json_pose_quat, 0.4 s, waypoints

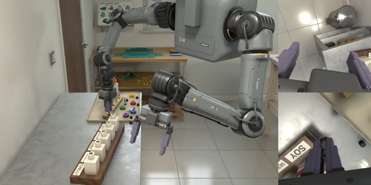R 275 -448 963, 0 0 -100, -96 -28 0, 11. L 490 220 1142, 33 1 -94, 50 -85 16, 94. Camera 967 874 1640, -52 -77 -36, -82 57 -1
{"right": {"position": [0.275, -0.448, 0.963], "rotation": [0.001, 0.800, -0.600, 0.000], "gripper": 0.011}, "left": {"position": [0.490, 0.220, 1.142], "rotation": [0.040, 0.948, 0.270, 0.163], "gripper": 0.094}}

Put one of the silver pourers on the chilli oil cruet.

{"right": {"position": [0.344, -0.385, 0.982], "rotation": [0.003, 0.878, -0.478, -0.004], "gripper": 0.000}, "left": {"rotation": [0.041, 0.948, 0.270, 0.163]}}
